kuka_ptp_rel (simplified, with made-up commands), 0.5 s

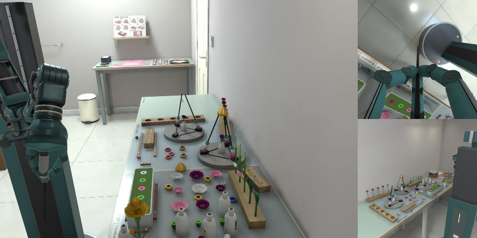R joints -45 29 102 -30 -107 -164, 426 249 247, -7 -24 -97, -98 -14 11, 0, tips 0 -9 152, 8 5 152, -6 4 152. Torso joints 775. Base. Camera 1057 518 620, -93 11 -36, 13 99 -3

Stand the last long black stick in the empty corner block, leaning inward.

PTP_REL {A1 -0.54, A2 -0.25, A3 0.78, A4 -0.44, A5 -0.48, A6 0.08}
GRIP(0.0)
SET_base({forward -41.0, left -1.4, turn_left 4.53})
